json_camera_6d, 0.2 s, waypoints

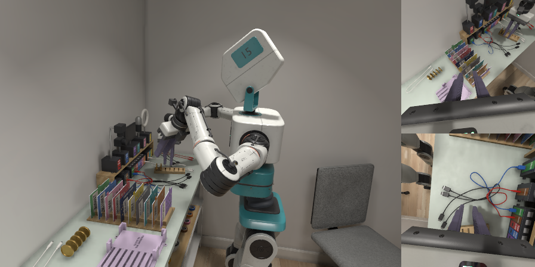R -190 171 1633, -7 98 16, -98 -10 15, 26. L -154 74 1104, -46 65 60, 68 -17 71, 30. Base. Camera 767, 5 -96 -29
{"right": {"position": [-0.190, 0.171, 1.633], "rotation": [-0.161, 0.142, -0.977, -0.984, -0.098, 0.148], "gripper": 0.026}, "left": {"position": [-0.154, 0.074, 1.104], "rotation": [-0.565, -0.742, 0.361, 0.683, -0.174, 0.710], "gripper": 0.030}, "base": [0.000, 0.000, 0.000]}

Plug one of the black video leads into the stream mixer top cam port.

{"right": {"position": [-0.174, 0.172, 1.626], "rotation": [-0.007, 0.139, -0.990, -0.999, -0.046, 0.001], "gripper": 0.026}, "left": {"position": [-0.155, 0.074, 1.103], "rotation": [-0.566, -0.741, 0.361, 0.682, -0.175, 0.710], "gripper": 0.030}, "base": [0.000, 0.000, 0.000]}
